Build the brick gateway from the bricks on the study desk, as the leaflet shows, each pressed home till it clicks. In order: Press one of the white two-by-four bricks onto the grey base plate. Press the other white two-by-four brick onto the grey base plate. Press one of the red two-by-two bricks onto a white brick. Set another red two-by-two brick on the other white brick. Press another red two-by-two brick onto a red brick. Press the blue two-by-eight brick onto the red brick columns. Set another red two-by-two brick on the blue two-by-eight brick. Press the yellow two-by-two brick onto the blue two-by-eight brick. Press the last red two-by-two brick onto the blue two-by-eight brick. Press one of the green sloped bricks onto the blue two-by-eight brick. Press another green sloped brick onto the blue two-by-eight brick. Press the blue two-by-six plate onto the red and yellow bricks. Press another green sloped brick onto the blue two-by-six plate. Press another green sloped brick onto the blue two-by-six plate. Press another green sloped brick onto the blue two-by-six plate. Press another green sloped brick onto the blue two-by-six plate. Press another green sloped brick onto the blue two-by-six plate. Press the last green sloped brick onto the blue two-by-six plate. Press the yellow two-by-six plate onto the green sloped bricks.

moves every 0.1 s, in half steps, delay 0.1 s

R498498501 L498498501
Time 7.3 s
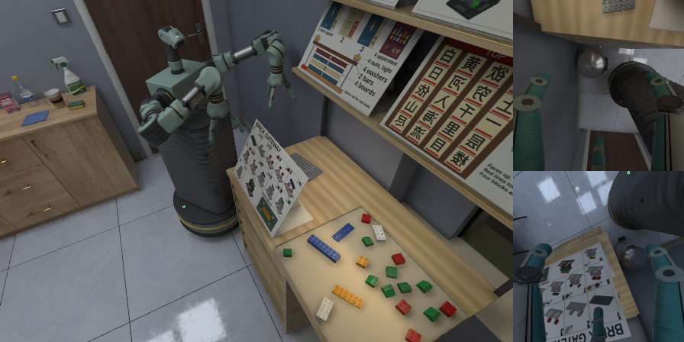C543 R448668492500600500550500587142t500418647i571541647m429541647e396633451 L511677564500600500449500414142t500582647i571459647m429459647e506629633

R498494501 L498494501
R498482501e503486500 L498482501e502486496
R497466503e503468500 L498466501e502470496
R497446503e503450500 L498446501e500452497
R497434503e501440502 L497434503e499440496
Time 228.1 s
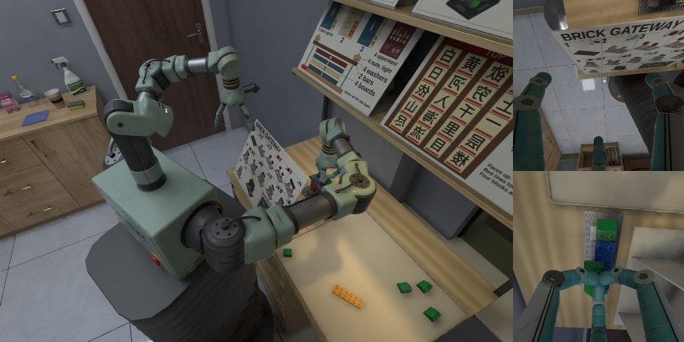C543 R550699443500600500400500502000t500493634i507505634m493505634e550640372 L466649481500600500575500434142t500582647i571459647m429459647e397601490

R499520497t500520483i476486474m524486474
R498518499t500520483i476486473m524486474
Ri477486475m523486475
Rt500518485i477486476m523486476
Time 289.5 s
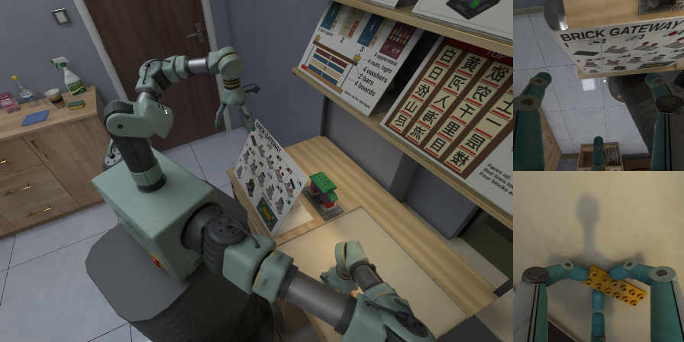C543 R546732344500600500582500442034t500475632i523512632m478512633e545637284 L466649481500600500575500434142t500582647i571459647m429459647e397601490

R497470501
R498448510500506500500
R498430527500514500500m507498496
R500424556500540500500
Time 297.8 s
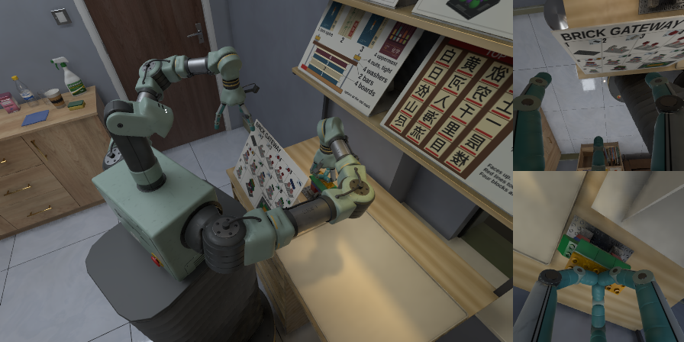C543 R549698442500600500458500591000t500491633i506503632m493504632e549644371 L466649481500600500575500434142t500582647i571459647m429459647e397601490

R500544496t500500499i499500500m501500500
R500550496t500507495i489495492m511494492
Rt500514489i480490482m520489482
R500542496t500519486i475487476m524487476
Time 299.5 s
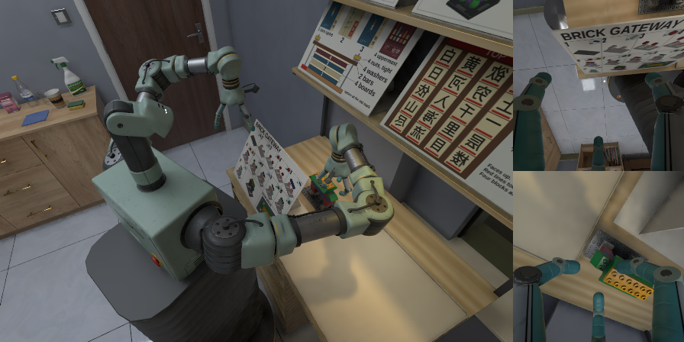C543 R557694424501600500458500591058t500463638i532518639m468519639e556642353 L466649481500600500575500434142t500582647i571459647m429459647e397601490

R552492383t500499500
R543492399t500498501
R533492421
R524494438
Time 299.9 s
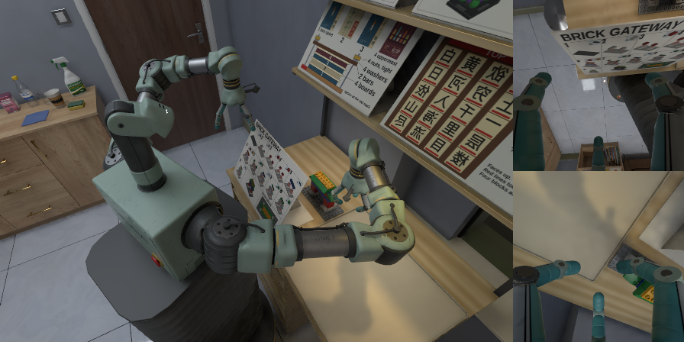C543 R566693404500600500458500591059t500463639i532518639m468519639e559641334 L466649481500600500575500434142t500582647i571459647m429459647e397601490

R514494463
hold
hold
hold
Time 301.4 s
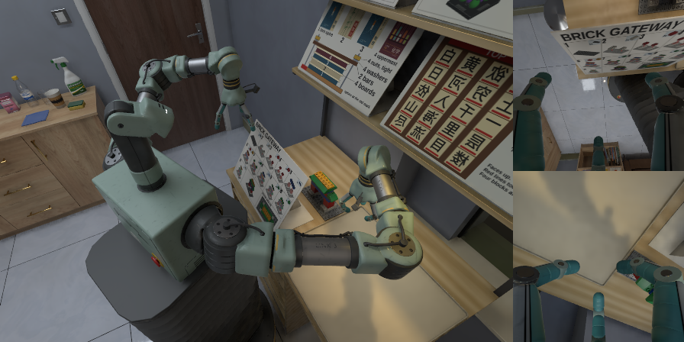C543 R570693397500600500458500591059t500462639i532518639m468519639e559640327 L466649481500600500575500434142t500582647i571459647m429459647e397601490

hold
hold
hold
hold
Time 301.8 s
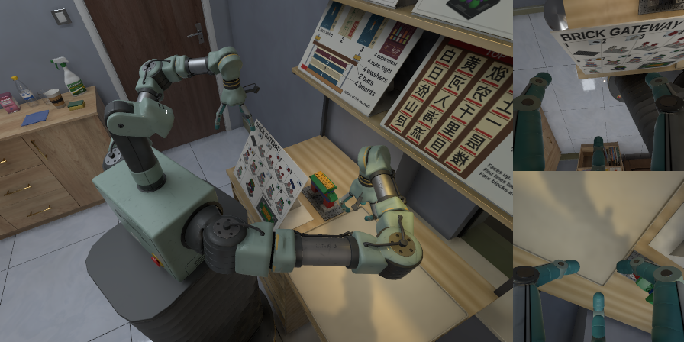C543 R570693397500600500458500591059t500462639i532518639m468519639e559640327 L466649481500600500575500434142t500582647i571459647m429459647e397601490

done
